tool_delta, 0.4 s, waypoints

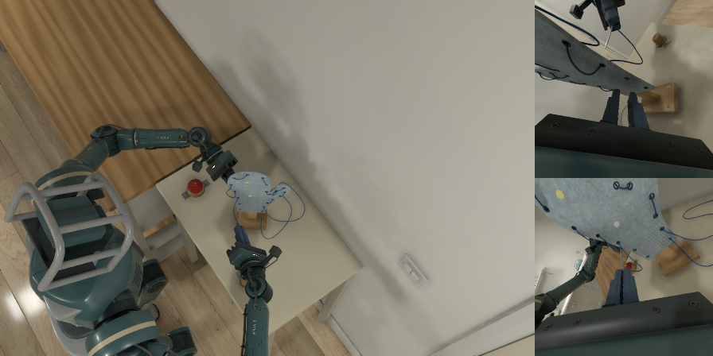R -32 1576 569, -27 29 92, 73 68 0, 2. L -33 1622 713, 60 29 -74, -42 91 2, 15. Base. Camera 1754, 3 91 42, 100 -3 0

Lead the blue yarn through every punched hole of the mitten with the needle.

R474527534499500504498 L509500508500500500500 B500500500
